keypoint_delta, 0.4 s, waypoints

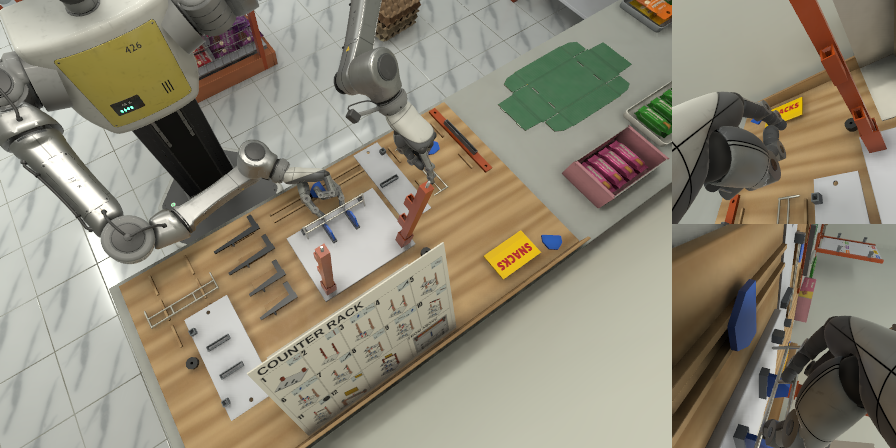R -35 861 399, 47 46 -75, 86 -6 50, 26, tips 14 25 134, 17 86 135, 7 47 73, -11 44 65. L 157 733 458, 8 99 -7, -80 11 59, 0, tips 27 -85 102, 31 -118 131, 6 -44 70, -11 -41 63. Base. Camera 1701, -2 92 38, 100 2 0

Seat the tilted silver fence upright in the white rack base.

R501487500510505509485507494t501509498i501491499m500500496r500502496 Lt500500501i500501500m501500499r500500500 B500500500
